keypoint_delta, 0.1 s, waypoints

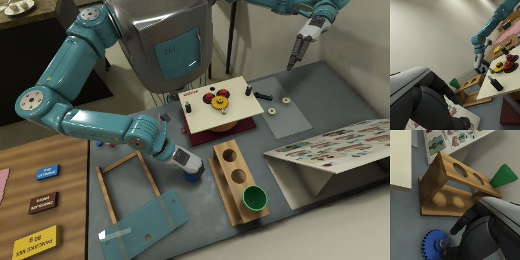R -56 553 169, 0 100 0, 89 0 -45, 15, tips 15 26 124, 15 68 125, 7 44 74. L 272 401 451, -28 87 -41, 48 50 72, 16, tips 15 -25 124, 15 -69 126, 7 -43 74. Base. Camera 603, -7 87 49, 100 8 0

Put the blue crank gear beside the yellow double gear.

R500521501501501500501500500t500500500i500500500m500500500 L499500500504503503500498496t500499500i500500500m500500499 B499500500
